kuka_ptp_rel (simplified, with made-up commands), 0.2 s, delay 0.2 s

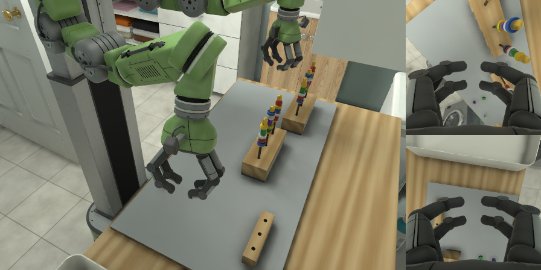R joints 14 -11 83 44 111 135 -82, 512 -385 208, 6 -33 -94, -98 -18 0, 24, tips 18 -21 130, 18 20 131, -18 20 130, -18 -20 130. L joints -1 -11 90 34 120 149 -90, 519 188 203, 1 -1 -100, 87 -50 1, 20, tips 18 18 131, 18 -18 131, -18 -18 131, -18 18 130. Torso joints 792. Base. Camera 713 -689 649, -36 68 -64, 88 47 0

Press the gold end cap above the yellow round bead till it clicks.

; hold
